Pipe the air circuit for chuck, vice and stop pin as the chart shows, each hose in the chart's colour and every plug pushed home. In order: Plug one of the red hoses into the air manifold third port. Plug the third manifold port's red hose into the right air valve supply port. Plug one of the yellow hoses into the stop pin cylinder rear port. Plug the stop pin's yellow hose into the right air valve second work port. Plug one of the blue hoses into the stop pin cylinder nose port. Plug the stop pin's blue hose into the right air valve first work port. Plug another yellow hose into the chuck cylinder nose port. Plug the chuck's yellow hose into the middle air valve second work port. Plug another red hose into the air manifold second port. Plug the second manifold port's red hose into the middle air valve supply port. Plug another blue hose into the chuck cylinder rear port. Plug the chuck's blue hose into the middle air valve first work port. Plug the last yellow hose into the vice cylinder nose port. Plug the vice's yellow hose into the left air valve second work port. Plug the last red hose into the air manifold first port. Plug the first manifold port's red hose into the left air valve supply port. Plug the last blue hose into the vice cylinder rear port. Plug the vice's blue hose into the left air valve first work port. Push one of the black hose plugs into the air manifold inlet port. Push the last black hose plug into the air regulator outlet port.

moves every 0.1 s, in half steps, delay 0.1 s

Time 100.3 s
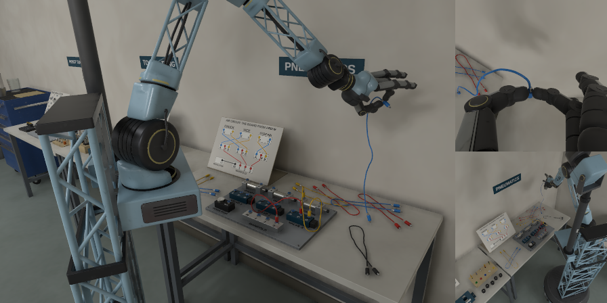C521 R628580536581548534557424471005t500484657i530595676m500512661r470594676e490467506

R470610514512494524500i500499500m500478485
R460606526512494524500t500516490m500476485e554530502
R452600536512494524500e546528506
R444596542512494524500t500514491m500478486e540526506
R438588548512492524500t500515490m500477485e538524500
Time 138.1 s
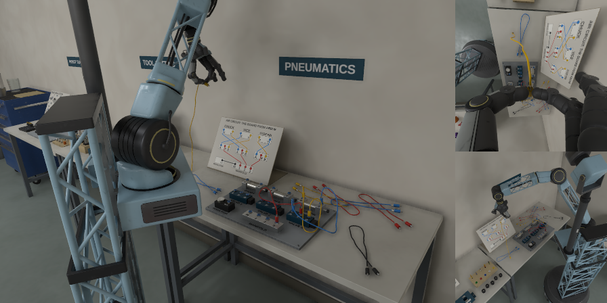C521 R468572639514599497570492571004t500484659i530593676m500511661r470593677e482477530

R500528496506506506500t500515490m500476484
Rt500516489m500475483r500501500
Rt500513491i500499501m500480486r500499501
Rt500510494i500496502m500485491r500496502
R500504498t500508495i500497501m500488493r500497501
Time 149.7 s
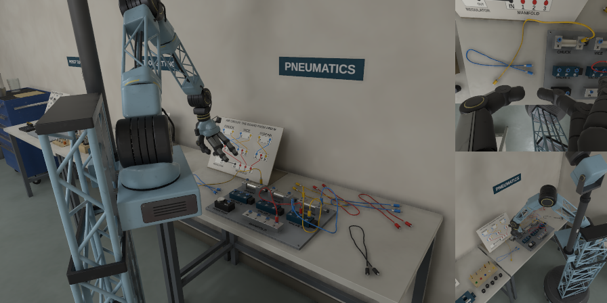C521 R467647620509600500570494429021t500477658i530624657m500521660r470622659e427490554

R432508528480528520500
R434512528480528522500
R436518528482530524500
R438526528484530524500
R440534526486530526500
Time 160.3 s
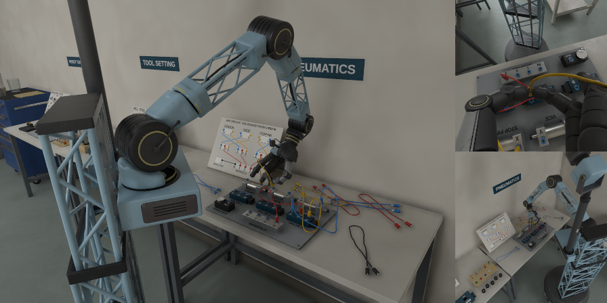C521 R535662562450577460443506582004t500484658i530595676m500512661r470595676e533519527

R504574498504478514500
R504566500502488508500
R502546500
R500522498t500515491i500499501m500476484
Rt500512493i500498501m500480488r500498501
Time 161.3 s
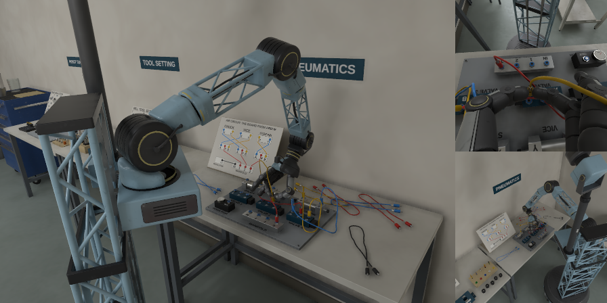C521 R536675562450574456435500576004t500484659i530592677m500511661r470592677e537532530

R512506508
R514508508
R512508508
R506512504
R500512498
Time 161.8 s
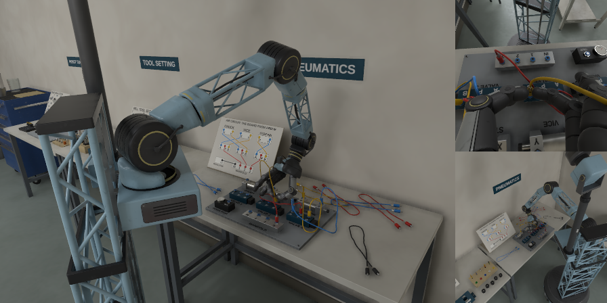C521 R538677564449574456435500576004t500484659i530593677m500511661r470594677e538536531

R492508488
R490502484
Rt500509495i500501500m500485491
R500498500
R506500510m500486492
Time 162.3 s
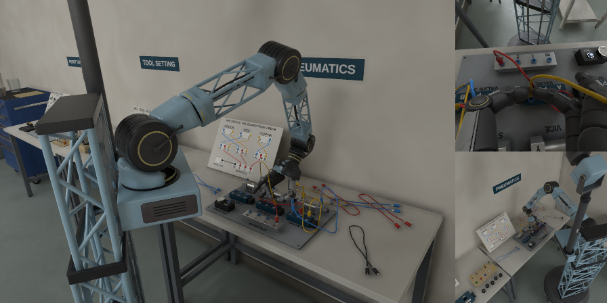C521 R537678562450574456435500576005t500484659i530594676m500511661r470594676e538535530

R506502512
R504506506
R502508502
Rm500485491
Rt500511494m500482489
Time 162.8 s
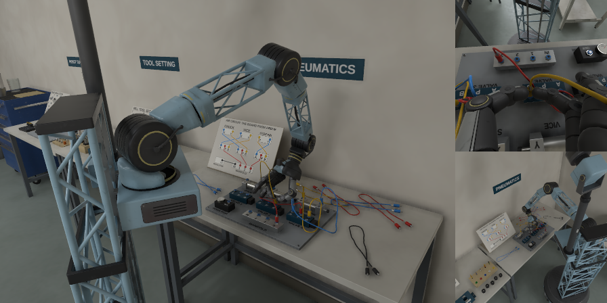C521 R538679563450574456435500576005t500484659i530594676m500512661r470594676e538537531

Rt500512493m500480488
Rt500514492m500478486
Rt500516490m500475483
R500500500m500474482
R500498500
R500496498
R498498496t500514491i500499500m500477485r500499500
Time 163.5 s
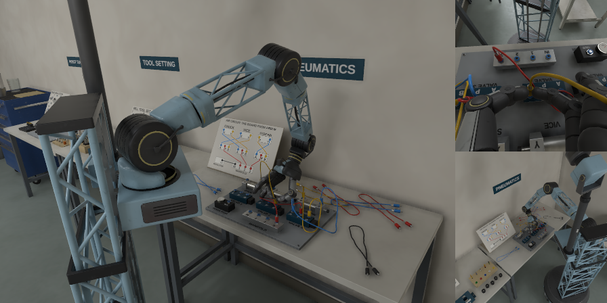C521 R538679563450574456435500576004t500484659i530594676m500511662r470594676e538537531

R498502496t500511493i500497501m500483489r500497501
R498508498t500509495m500486492r500498501
R500508500i500500501m500484491r500500501
R500508500t500511493i500501500m500482489r500501500
Rt500513492i500502499m500480487r500501499
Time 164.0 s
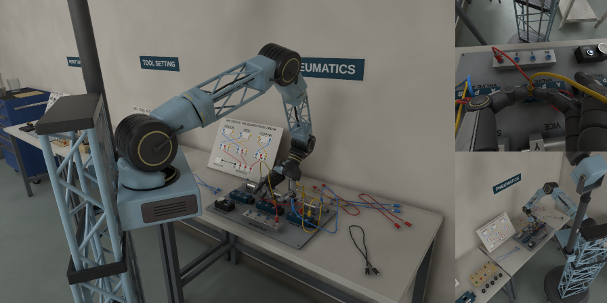C521 R538680563449574456435500576004t500484659i530593677m500511662r470593677e538537531

Rt500514491m500478485r500501499
Rt500516490m500476483
Rt500517489m500474481
Rm500474482
hold
R504504502
R506506504
R506506506
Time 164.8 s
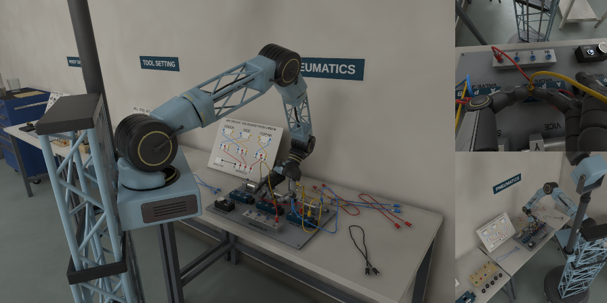C521 R538680563449574456435500576004t500484659i530594676m500511661r470594677e538538531

R506508504
R502510502
R500514500
R500518498
R500520498
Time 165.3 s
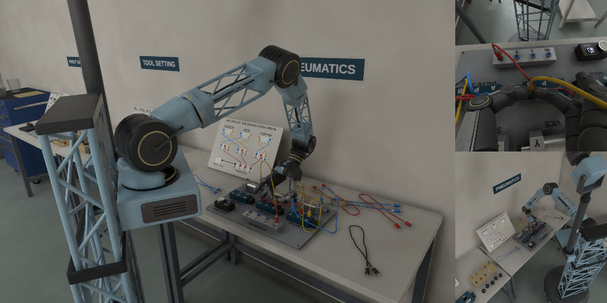C521 R539681564450574456435500576004t500484659i530594676m500512661r470594676e538539532

R500520498
R500518498
hold
R498512498
hold
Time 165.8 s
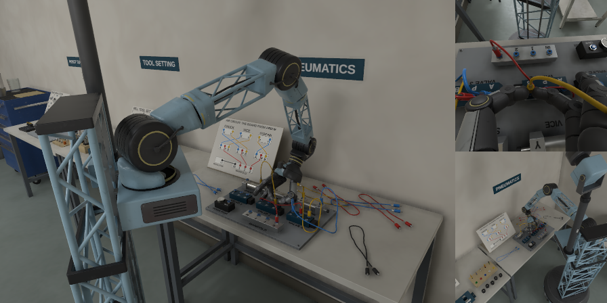C521 R539683564450574456435500576004t500484659i530594676m500512661r470594676e539541532

R498508496
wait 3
R498508496
R498510496
hold
hold
R498506498
R500500500
R500498500
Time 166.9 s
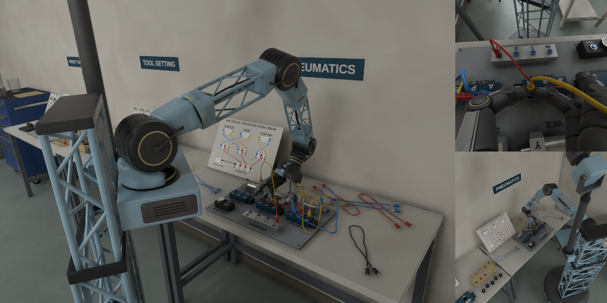C521 R539683565450574456435500576004t500484659i530594676m500511661r470594676e539541532

hold
R500496498t500514492i500499501m500478486r500499500
Rt500511493i500498501m500482489r500498501
Rt500513492i500499500m500480487r500499500
Rt500514491m500477485r500501500
Rt500516490i500501499m500475483
R500500500t500517489m500473481
R500506500i500501500
R500506498t500515490i500504499m500476483r500503498
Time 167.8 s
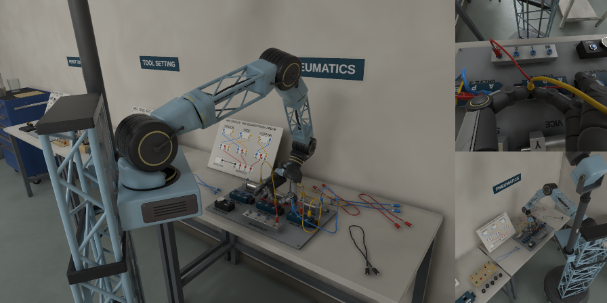C521 R539683565449574456435500576004t500484659i530593676m500511662r470594677e539541532

Rt500507495i500513494m500488491r500515492
R500504496t500498498i500522488m500502497r500522488
Rt500494499i500518489m500508499r500520488
R504494500t500493500i500516489m500509499r500516489
R508480506t500493500i500510492m500509500r500510491
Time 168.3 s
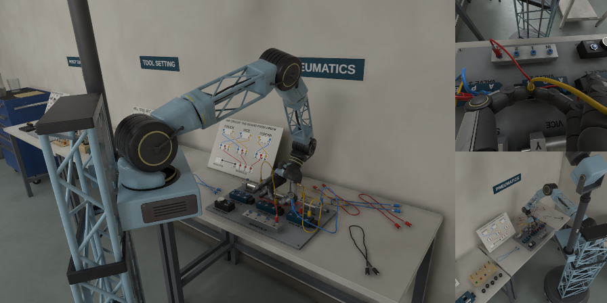C521 R539684564449574456435500576010t500482658i530614666m500515660r470615665e539541532

R516460512t500496500i500509492m500503500r500508493
R522444514t500499500
R530430506t500501500i500503497r500505496
R538420490i500505495m500499500
R536432482i500505495
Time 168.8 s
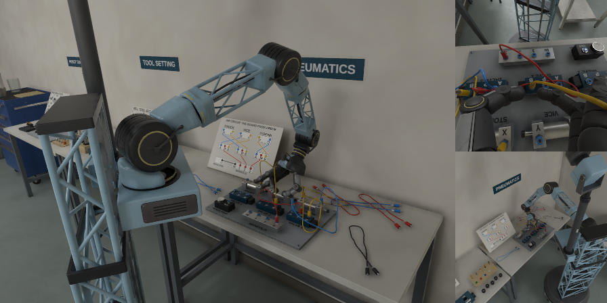C521 R545671566450575456435500576020t500477658i530620661m500520660r470622659e538532529

R520464488
hold
hold
Ri500505496
hold
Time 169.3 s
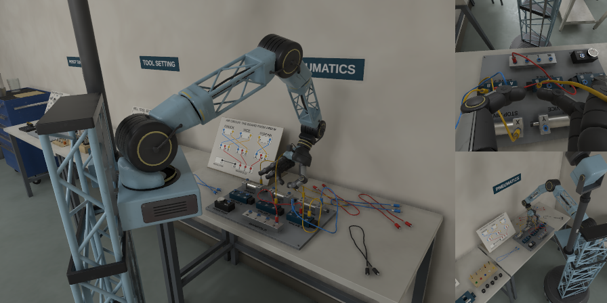C521 R548664564450574456435500576018t500478658i530620661m500520660r470625657e538530527

R498504500500498500500t500499500m500501500
R490524508502494500500
R478546514502490498500e490524528
R472560518502486498500t500499500e486534538
R470560516502486498500
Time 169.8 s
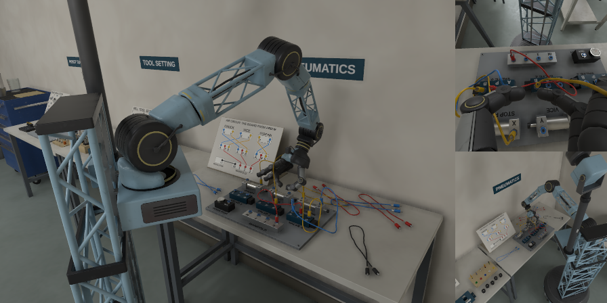C521 R545670566452575455431500573020t500477658i530623658m500521660r470625657e537534532

R476556502
R480550488
R484536482
R484524484
R488510486
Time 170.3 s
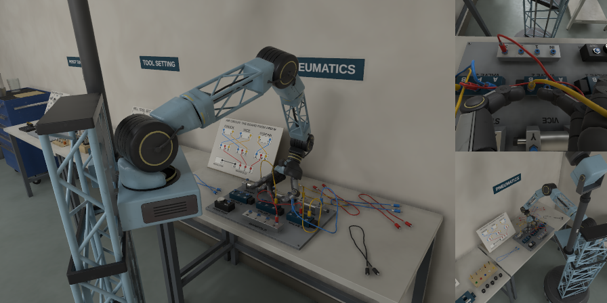C521 R540683565455575453428500569021t500477658i530623658m500521660r470625657e537540534

R488504486
R488500486
R488502488
R494500492
R498498498
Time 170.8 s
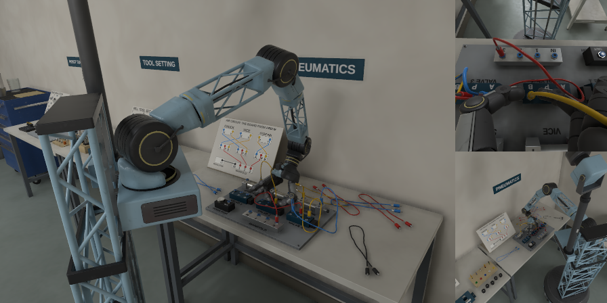C521 R537684562455576453428500569021t500477658i530623658m500521660r470625657e537538533

R508486508
R514474516
R522458524
R524450526
R520464520
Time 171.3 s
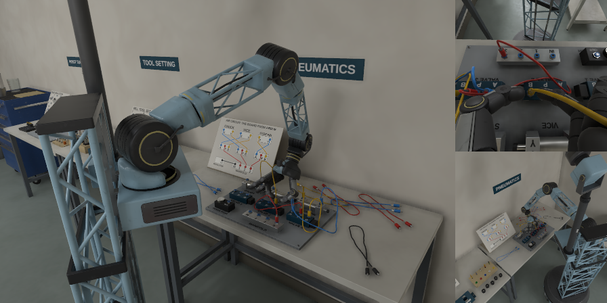C521 R540678565455576453428500569021t500477658i530623658m500521660r470625657e536535533

R508486508i500502498
hold
Ri500503497
Ri500504496
R494504496t500501500i500502498m500499500r500499501
R486514490t500503499i500499500m500496498r500497503
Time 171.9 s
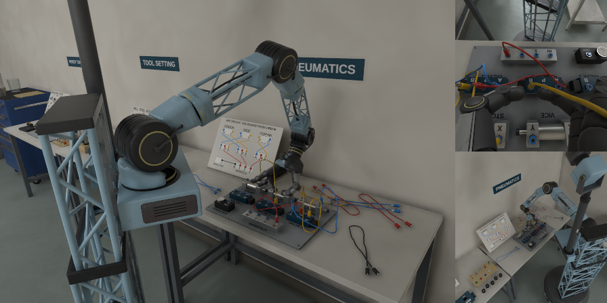C521 R542675567455576453428500569021t500477658i530623658m500521660r470625657e536535533

R484520488t500501500i500501499m500499500r500499500
R486522488t500502499i500501499m500497499r500499501
R492518492t500500501m500501501r500501498
R494514494i500505496r500504496
R498508496r500504497
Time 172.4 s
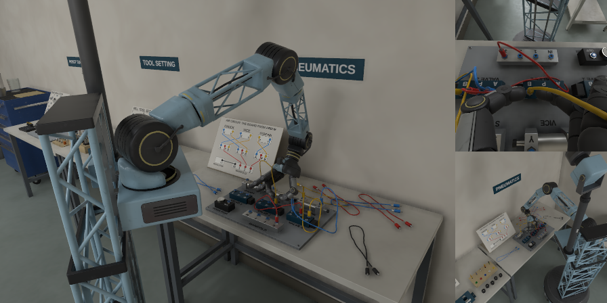C521 R539679565455576453428500569017t500478658i530620661m500518659r470622660e536536533

Rr500505496
Rr500503497
Rt500502500m500499501
Rt500506499m500496500
Rm500495500
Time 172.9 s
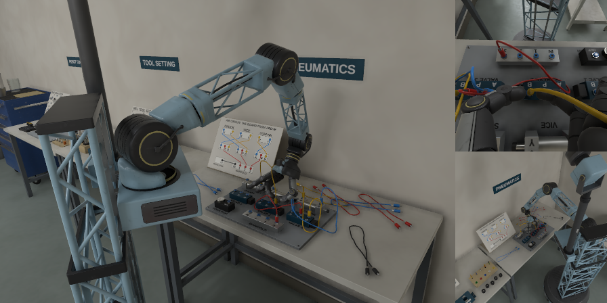C521 R538680564455576453428500569017t500479658i530625657m500519660r470622659e536537533

Rt500505500m500495500
Rt500500501m500495500
Rt500499500m500499500
Rt500505497i500497503m500490495r500501499
R500500500t500511493i500493506m500482489r500498502
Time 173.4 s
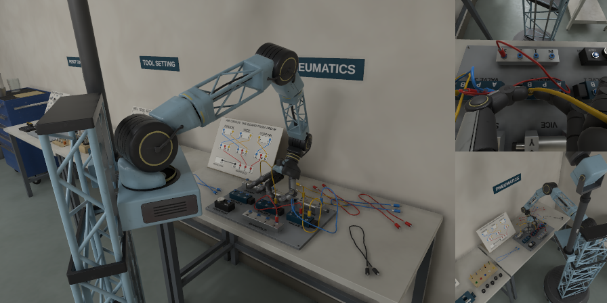C521 R538680564455576453428500569009t500482658i530625657m500514661r470621660e536537533

Rt500515491i500493506m500476485r500494505
Rt500514492i500492506m500479487r500492506
Ri500492506m500478486r500492506
Rt500515491i500492506r500494505
Rt500516491i500492505m500477485r500493504
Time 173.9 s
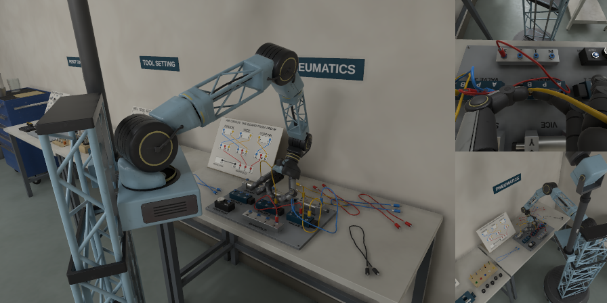C521 R539680564455576453428500569006t500484658i530614666m500512660r470612667e536537533

Ri500492505r500495503
R500502500i500492505r500498501
R500508500i500492505m500476484r500503498
R498514500
R498518500
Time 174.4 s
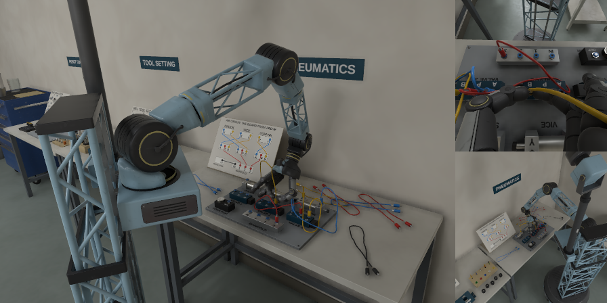C521 R539680564455576453428500569005t500484658i530602673m500513660r470603673e536537534

R498520500
hold
hold
R498506500
R498500500
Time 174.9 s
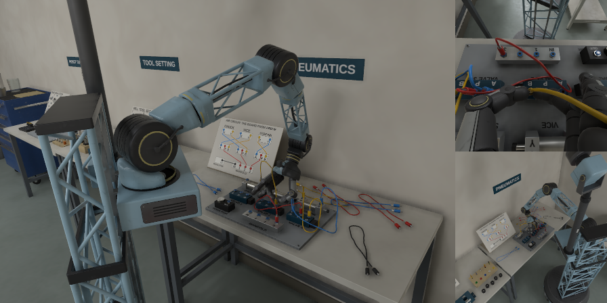C521 R539681564455576453428500569005t500484658i530600674m500513660r470604673e536538534

R498498500
hold
R500498500
hold
hold
R498504500
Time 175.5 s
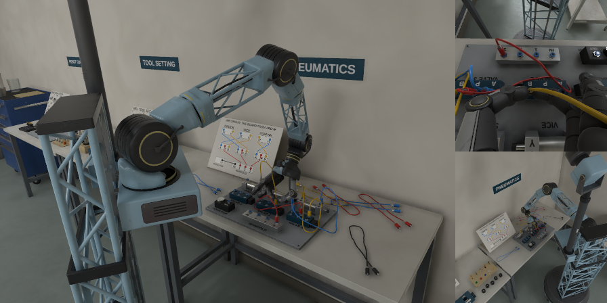C521 R539681564455576453428500569005t500484658i530600674m500513660r470604673e536538534

R500508500m500476484r500505497
Rt500511493i500506496m500482489r500509494
R500504498t500501498i500517489m500496496r500509494
Rt500495500i500519487m500506499r500513490
R502502500t500494500i500516489m500507500
R506490504t500494501i500511491m500508501
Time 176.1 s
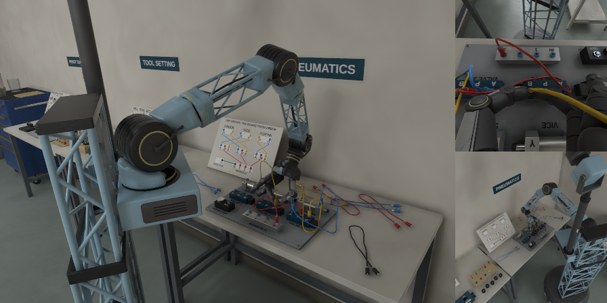C521 R539681564455576453428500569009t500482657i530616664m500515659r470615666e537538534

R510472508t500496500i500507494m500504501r500505496
R516450512t500499500r500505496
R522434512r500505496
R534422502m500499500r500505495
R542422488r500504496
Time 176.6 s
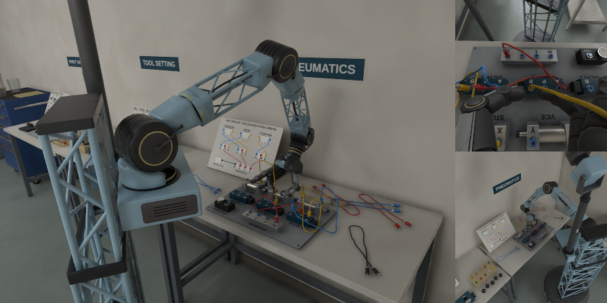C521 R543671567455576453428500569019t500478658i530624657m500520660r470621661e535531531

R532446486r500504496
hold
hold
hold
hold
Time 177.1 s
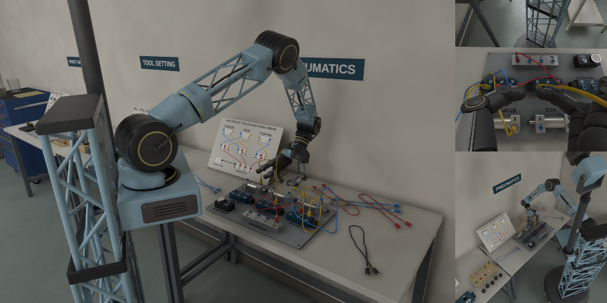C521 R548662565455576453428500569018t500478658i530625657m500519660r470621660e536527529

R524470490t500499500m500502500r500505496
R546444480
R558426474502506494500
R550432474502512488500t500499500r500501499
R542436482502518480500
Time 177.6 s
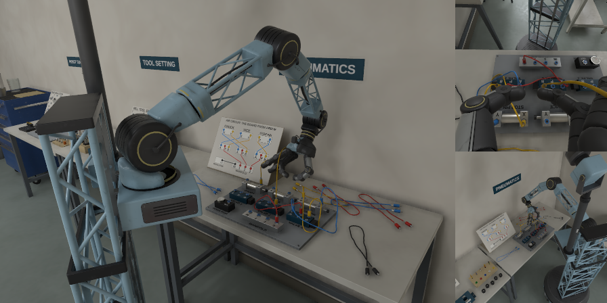C521 R556652561456577455429501571020t500477658i530625657m500521660r470625657e536519522

R538438484500522474500
R538428482496522470500
R538420484494522468500
R542424486492522468500
R550434484492524470500
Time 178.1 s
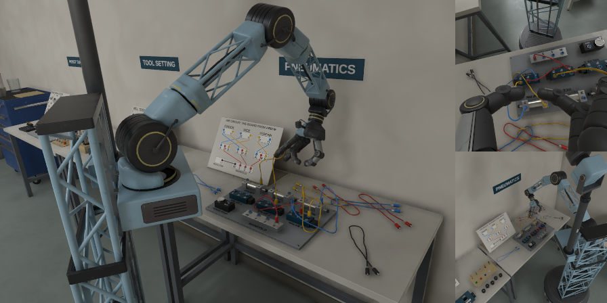C521 R566634557468586460446518582021t500477658i530625657m500521660r470625657e527501517

R560452480492526472500
R568466480494528472500
R572478478494528472500
R574484478494528472500
R574490478494528474500
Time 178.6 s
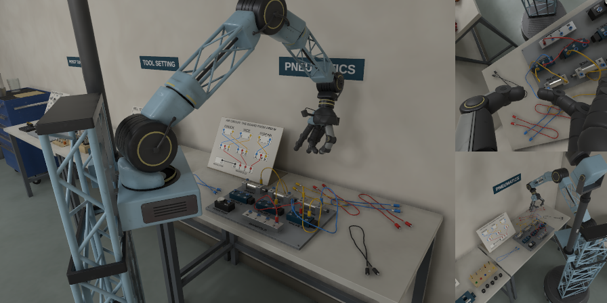C521 R582624552480590461474533591021t500477658i530625657m500521660r470625657e524497516

R574494478494530474500
R574496478496530474500
R572498478496530474500
R572500478496530474500
R572502478496530474500
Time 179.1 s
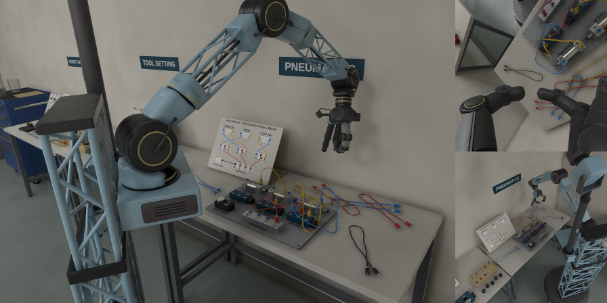C521 R601623546489591461507540591021t500477658i530625657m500521660r470625657e527502518

R572504478498530474500
R570506480498530474500
R570510480498530474500
R570512480496530474500
R568516480498530474500
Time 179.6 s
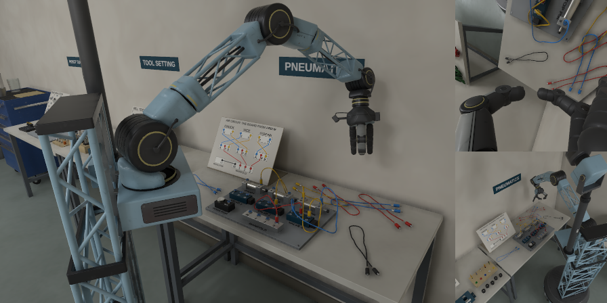C521 R620625541498592460540537584021t500477658i530625657m500521660r470625657e531509520

R568520480498530474500
R566526480498530474500
R564532482498530476500
R562540484498530476500
R558548484498532476500
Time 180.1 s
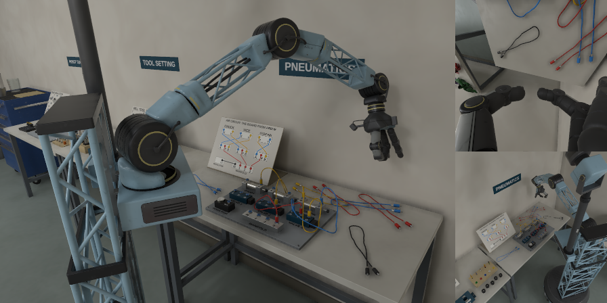C521 R637631536505590458568528568021t500477658i530625657m500521660r470625657e537522523

R552560486498532474500
R544570488496532474500
R532584492496530476500
R524592494496530476500
R518598496494530474500
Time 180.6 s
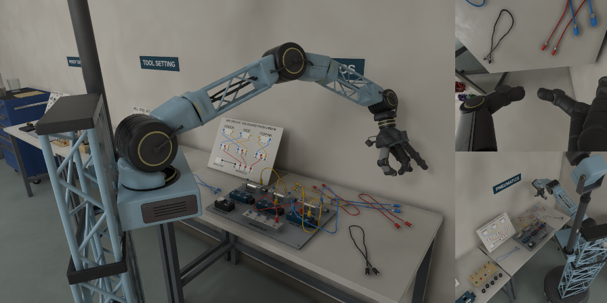C521 R648647532510587452589514544021t500477658i530625657m500521660r470625657e543542527

R514598498494530474500
R510598498496528474500
R510596498496528474500
R506592500498526476500
R506584500498522480500
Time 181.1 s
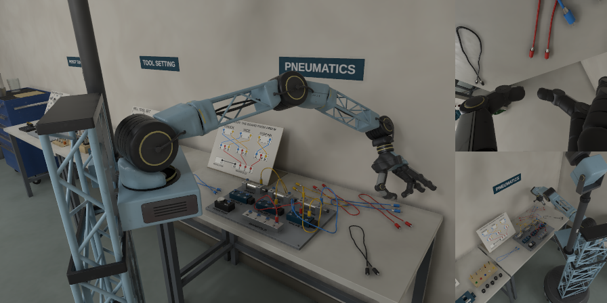C521 R652671531515582445598495518021t500477658i530625657m500521660r470625657e544567531

R504552500498512488500
R500520498
R500500500
hold
hold
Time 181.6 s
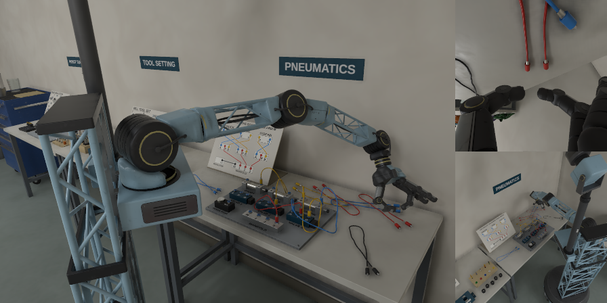C521 R652680532516580443599488511021t500477658i530625657m500521660r470625657e544575531

R500518500
R498536502
R496552502
R496552502
R498544500500500498500
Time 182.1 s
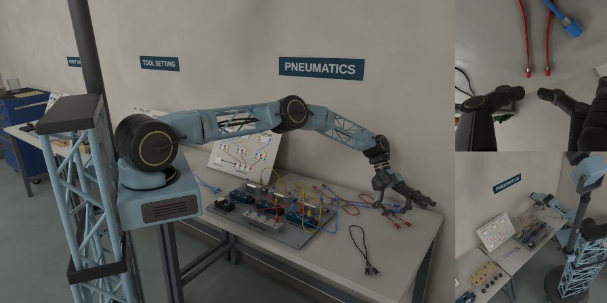C521 R652688532516580443599488511021t500477658i530625657m500521660r470625657e545583530

R500538500
R500530500
R500520500
R500512500
R502508500
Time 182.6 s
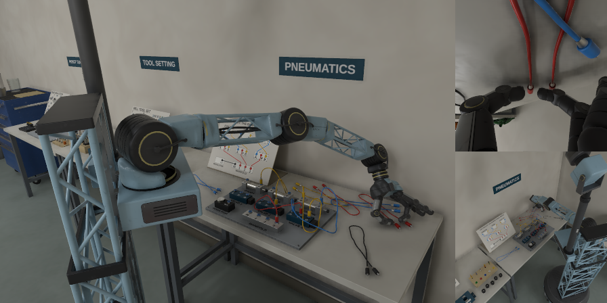C521 R652696532517580443599487511021t500477658i530625657m500521660r470625657e545591528

R500504500
hold
hold
R500504500
R500506500
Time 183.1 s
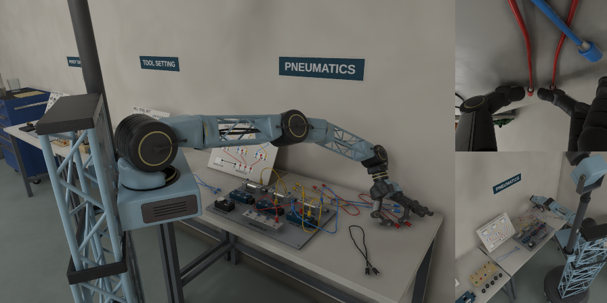C521 R652696532517580443599487511021t500477657i530625657m500521660r470625657e545591528

hold
Rt500499501
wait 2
Rt500503501m500497500
R500506500t500504501m500495500
hold
Rt500503501m500495500
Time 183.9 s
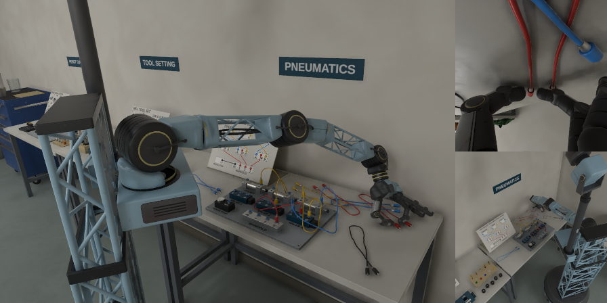C521 R651696532516580443599488511015t500480657i530625657m500518660r470625657e545592528

Rt500502501m500495500
Rt500502501m500495500
Rt500503501m500495500
Rt500503501m500495500
Rt500500501m500498500
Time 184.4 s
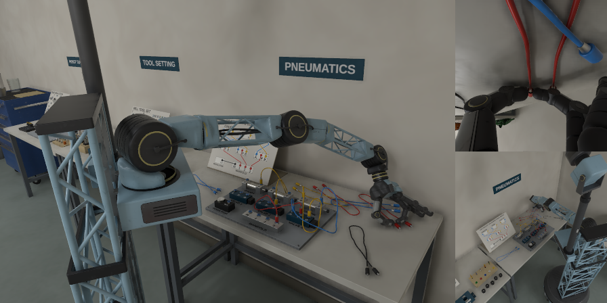C521 R651696532517580443599488511006t500483657i530625657m500512660r470625657e545592528

Rt500503498i500497503m500491495r500497502
Rt500509494i500493506m500483488r500494505
Rt500513491i500493506m500477483r500493506
R500502498t500513492i500492506r500492506
R500494498t500514492i500492506m500475483r500492506
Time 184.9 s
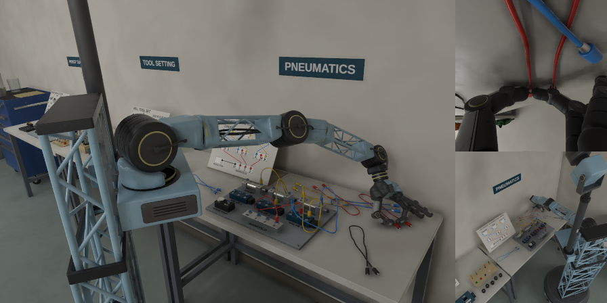C521 R652696532517580443599487511005t500484657i530619662m500512660r470619662e545592528

R500486498i500492506r500492506
R500476498i500492506r500492505
R500466500t500512493i500492505m500480487r500492505
R500458500t500509495i500492505m500486491r500492505
R500448500t500507496i500492505m500488493r500492505
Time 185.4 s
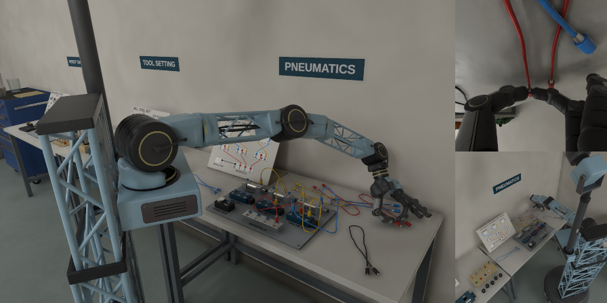C521 R652691532517580443599487511005t500483658i530608670m500511660r470607670e544584530

R500440500i500492504r500492505
R500448500i500495503r500493503
R500470498
Ri500497501
Ri500499500m500489493r500497501
